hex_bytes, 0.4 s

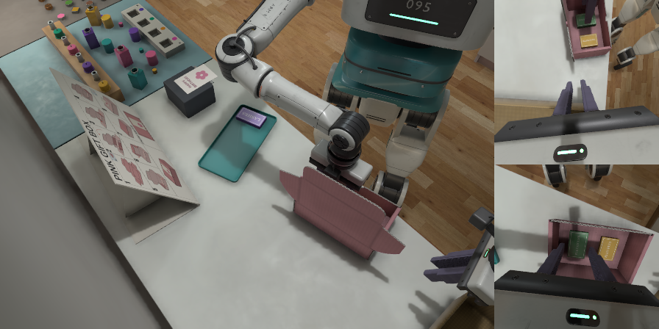R 170 854 462, 0 100 0, 78 0 -63, 61. L 333 754 238, -25 94 24, 62 -4 78, 21. Base. Camera 910, -4 84 55, 100 5 0

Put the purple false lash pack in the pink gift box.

8F551266177C82AB1185D800800800800800800D67800800800
